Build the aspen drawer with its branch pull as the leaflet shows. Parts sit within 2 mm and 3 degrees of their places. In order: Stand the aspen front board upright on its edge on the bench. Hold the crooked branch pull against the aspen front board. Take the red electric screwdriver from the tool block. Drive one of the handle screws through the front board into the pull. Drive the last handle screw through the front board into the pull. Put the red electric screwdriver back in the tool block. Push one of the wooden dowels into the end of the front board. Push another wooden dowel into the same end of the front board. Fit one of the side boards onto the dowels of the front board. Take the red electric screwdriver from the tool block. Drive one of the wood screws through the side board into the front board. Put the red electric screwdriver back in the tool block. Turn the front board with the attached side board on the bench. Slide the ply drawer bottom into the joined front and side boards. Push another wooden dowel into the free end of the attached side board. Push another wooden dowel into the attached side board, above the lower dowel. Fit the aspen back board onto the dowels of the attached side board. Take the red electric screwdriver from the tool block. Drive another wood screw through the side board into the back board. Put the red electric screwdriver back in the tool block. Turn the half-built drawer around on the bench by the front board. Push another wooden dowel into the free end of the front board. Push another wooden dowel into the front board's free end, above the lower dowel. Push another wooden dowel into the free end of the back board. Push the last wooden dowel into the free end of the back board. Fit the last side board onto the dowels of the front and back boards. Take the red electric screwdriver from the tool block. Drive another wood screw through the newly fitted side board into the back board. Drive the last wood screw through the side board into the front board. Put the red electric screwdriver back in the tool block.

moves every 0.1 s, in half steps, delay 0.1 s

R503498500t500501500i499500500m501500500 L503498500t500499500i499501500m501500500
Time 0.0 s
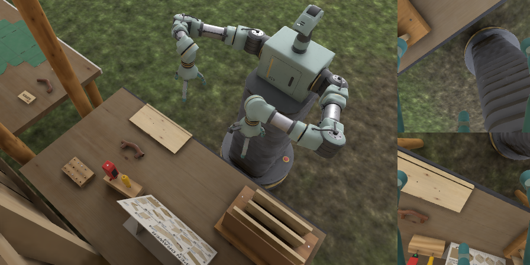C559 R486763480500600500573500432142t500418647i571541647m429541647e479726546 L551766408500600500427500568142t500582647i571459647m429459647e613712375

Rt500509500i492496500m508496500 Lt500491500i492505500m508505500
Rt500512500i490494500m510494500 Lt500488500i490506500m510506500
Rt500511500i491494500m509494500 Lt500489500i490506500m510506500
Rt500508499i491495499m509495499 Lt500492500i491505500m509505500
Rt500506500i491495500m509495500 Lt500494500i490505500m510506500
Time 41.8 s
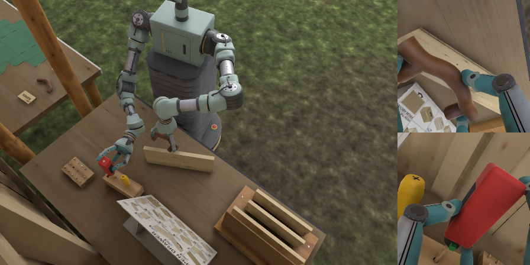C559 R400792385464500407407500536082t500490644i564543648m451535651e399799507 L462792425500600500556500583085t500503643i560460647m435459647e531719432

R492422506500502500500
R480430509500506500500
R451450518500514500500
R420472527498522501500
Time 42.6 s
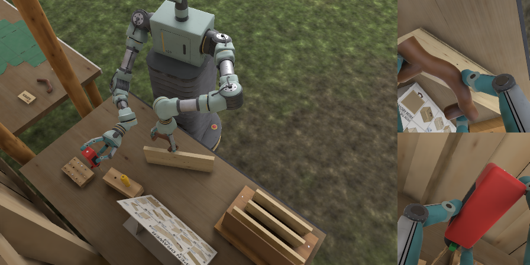C559 R383780390450500414414500550082t500490644i564543648m451535651e392795506 L462792425500600500556500583085t500503643i560460647m435459647e531719432

R371522545500538500500e479498512
R391524540501532502500e484498508
R423526529500524500500e489498505
R454526519
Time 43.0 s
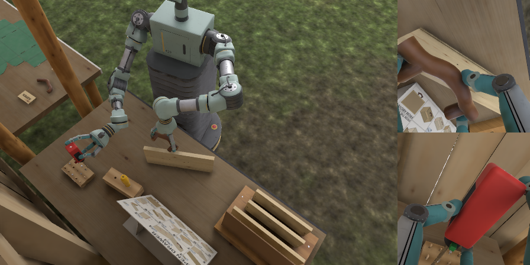C559 R363784396434500425425500566082t500490644i564543648m451536651e389796509 L462792425500600500556500583085t500503643i560460647m435459647e531719432

R479524512
R494518507
hold
hold
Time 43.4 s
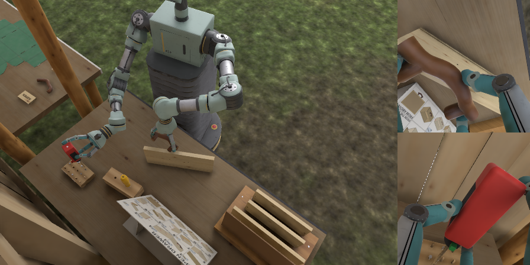C559 R359788398431500428428500569082t500490644i564543648m451536651e388796510 L462792425500600500556500583085t500503643i560460647m435459647e531719432

R501498502
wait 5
R502494504
hold
hold
hold
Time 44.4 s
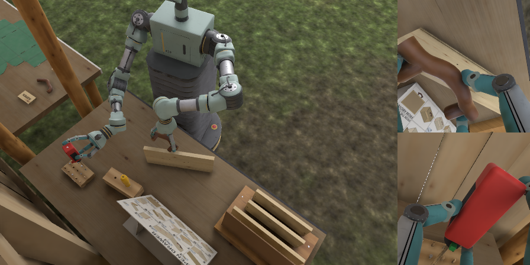C559 R359789398431500428428500569082t500490644i564543648m451536651e389797510 L462792425500600500556500583085t500503643i560460647m435459647e531719432

R500500504
R499504503
R496508502
R496512502
R496512502
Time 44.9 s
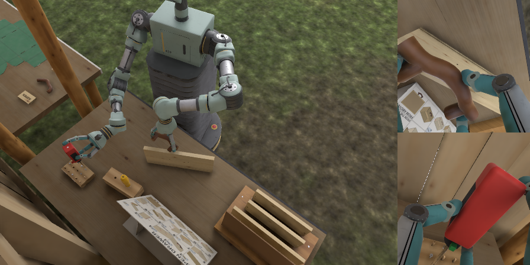C559 R359790398431500428428500569082t500490644i564543648m451536651e389797510 L462792425500600500556500583085t500503643i560460647m435459647e531719432

R499512503
R499508503
R501508502
R501506502
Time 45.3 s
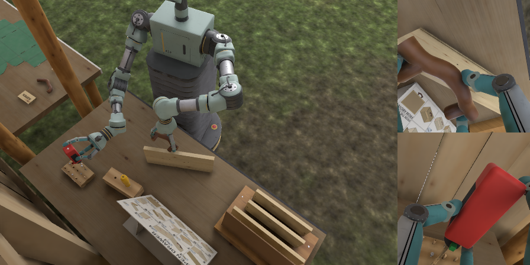C559 R359792398431500428428500569082t500490644i564543648m451536651e389797510 L462792425500600500556500583085t500503643i560460647m435459647e531719432

R502506504
R500504504
hold
hold
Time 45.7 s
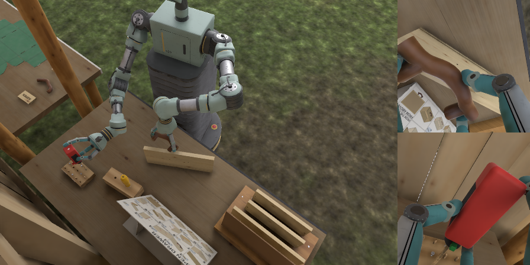C559 R359793397431500428428500569082t500490644i564543647m451536651e389797510 L462792425500600500556500583085t500503643i560460647m435459647e531719432

R499498503 L499496498501492502500
R499494503 L498496492501480502500
R499486503 L497494479500462504500
R499480503 L497494470500446504500
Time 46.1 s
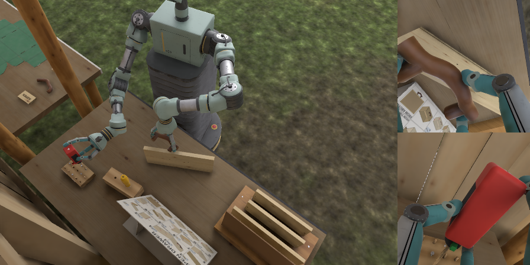C559 R359793397431500428428500569082t500490644i564543647m451536651e389797510 L462792425500600500554500584085t500503643i560460647m435459647e531719432

R499470503 L497492461501434506500
R500462504 L498492459503426505500
R502460504 L500492458503422505500
R503458505 L499492456503422505500
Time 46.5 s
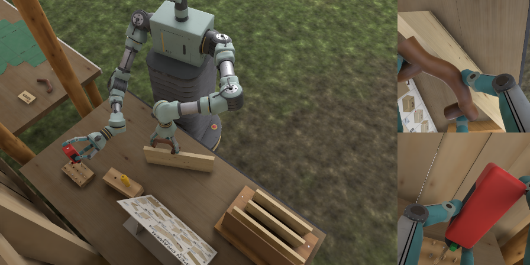C559 R358790397431500428428500569083t500490644i564543648m451536651e389797510 L461791419497600500526501596085t500503643i560460647m435459647e532721432

R503452505499500503500 L499494454503422505500
R505446511495496504500 L499494454503422505500
R512444525487488510500 L499496454503420507500
R522444543479480516500 L500494453503420505500
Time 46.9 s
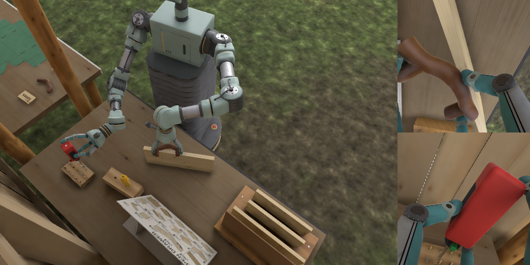C559 R359784398431500428428500569083t500490644i564543648m451536651e388796509 L461791412494600500486499599085t500503643i560460647m435459647e532723432

R535448565467470524500e451530578 L502496453504420505500
R546450580457462531500e444534597 L502496453504420505500
R554454587449456533500 L501498451504422505500
R559460589445452534500 L501500451504422505500
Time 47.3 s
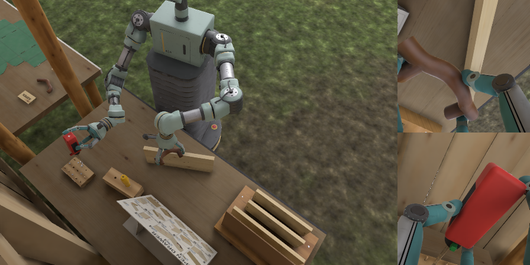C559 R363776405441483421420501560082t500490644i564543648m451536651e381800519 L461790405492600500447496585085t500503643i560460647m435459647e532725431

R563466588443452533500 L500500449506422504500
R567470586443454533500 L502502448506420504500
R568476583442454532500 L502504448506420504500
R569480582440454532500 L505504449506420504500
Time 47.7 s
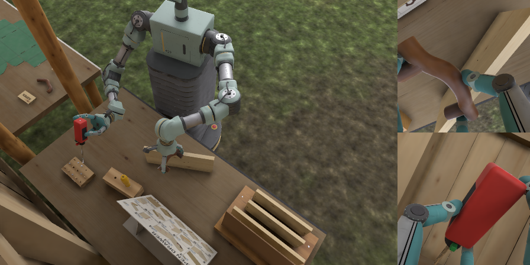C559 R372770418466452420408501539082t500490644i564543647m451536651e375804533 L461791397490599499418492557085t500503643i560460647m435459647e529727431

R571484581441454534500 L505506449505420502500
R575488580440454537500 L506508451505422502500
R577494579443454540500 L506512455505422502500
R578502578445454543500 L507514459506422504500
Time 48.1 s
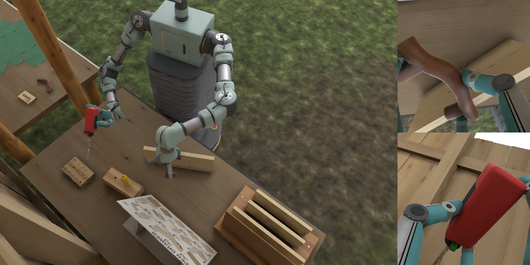C559 R383767430493426433402493519082t500490644i564543647m451536651e370802537 L461792389489599498402489519085t500503643i560460647m435459647e526729431

R580508577447454547500 L509516463506420504500
R582516576450454550500 L511520466506420504500
R586524575454456552500 L513524472506420504500
R587532572457458555500 L514528478506420504500
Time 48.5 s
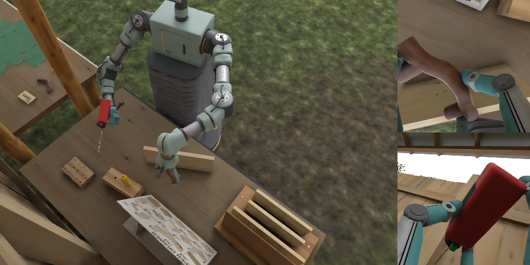C559 R395768442524413458404473501082t500490644i564543647m451536651e369799534 L462795382488599497403488478085t500503643i560460647m435459647e523732431

R589540569462462560500 L515532484508422503500
R590546566466464564500 L516536492508422503500
R591554561470468569500 L519540498510422502500
R592560559474472572500 L520544506510420502500e504542500
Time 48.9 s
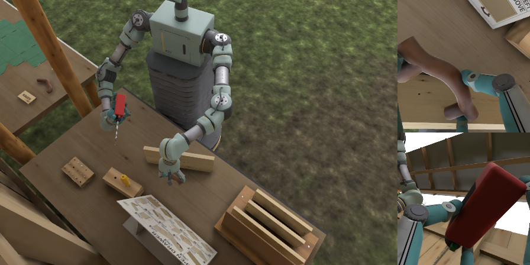C559 R409774453555419483417446490082t500490644i564543647m451536651e370797529 L464800379488599496420488441085t500503643i560460647m435459647e522736431

R592566554477478575500e476460478 L523548511510420502500e512548501
R594572549481482577500e469458486 L525552515510420502500
R595578544486488579500e466456494 L525552519510424502500
R597582538489494580500 L524552524508432503500
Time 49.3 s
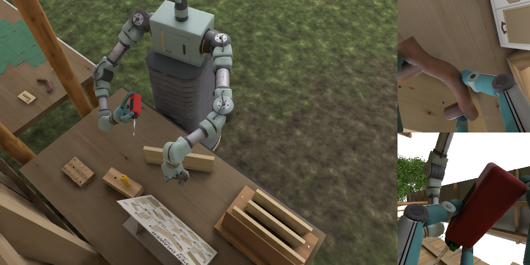C559 R424785462583444500444418489082t500490644i564543647m451536651e366792527 L467807379488599497451491413085t500503643i560460647m435459647e525742431

R597586532491500579500 L521550530507448501500
R599588527493506580500 L517544532504464500500
R604592520493512580500 L512540536503480501500
R609594515494516578500 L510534535
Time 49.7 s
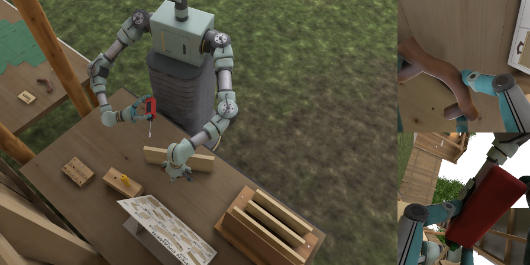C559 R439799467598482504482402492082t500490644i564543648m451536651e361786528 L470815383488599497479495402085t500503643i560460647m435459647e530748431

R616594508493520574500 L506526532
R620590501493522570500 L506518526500498500500
R614578493490522560500 L503510516
R598562487490520549500
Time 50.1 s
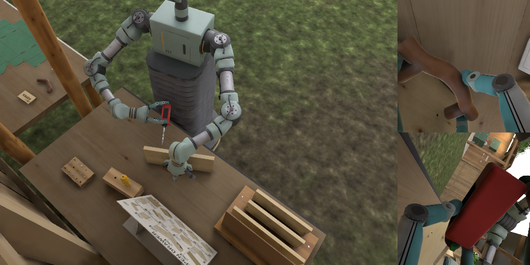C559 R456815468598521496521402495082t500490644i564543648m451536651e359782525 L471820387488599497484495401085t500503643i560460647m435459647e534752432

R568540479491514533500
R539522475494508520500 L500498504
R518508476
R504500480
